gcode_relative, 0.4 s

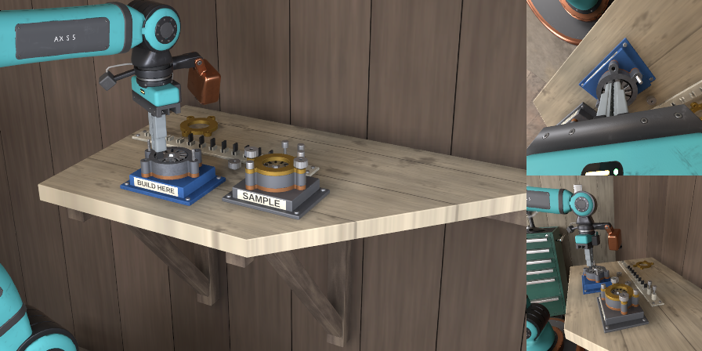R 360 -114 91, 0 0 -100, 58 82 0, 3. Camera -925 -918 712, 83 38 -42, 41 -91 -2

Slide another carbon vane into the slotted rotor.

G91 G1 X0.5 Y-0.2 Z-9.2 A0.0 B0.0 C0.0 S0.0
